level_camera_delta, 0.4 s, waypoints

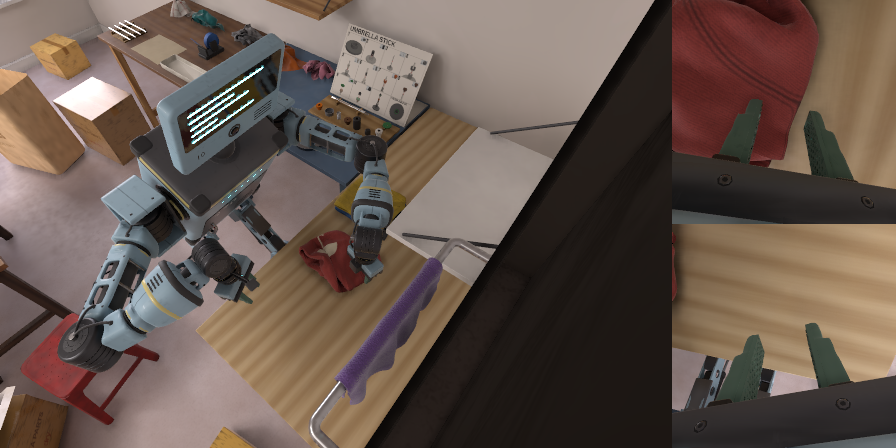R -270 931 443, 22 98 4, -30 11 -95, 40. L 43 1036 548, -5 100 4, 59 6 -81, 40. Base. Camera 1854, -3 81 58, 100 4 0

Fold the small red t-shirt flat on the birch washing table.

R500500500 L501524500 B500500500
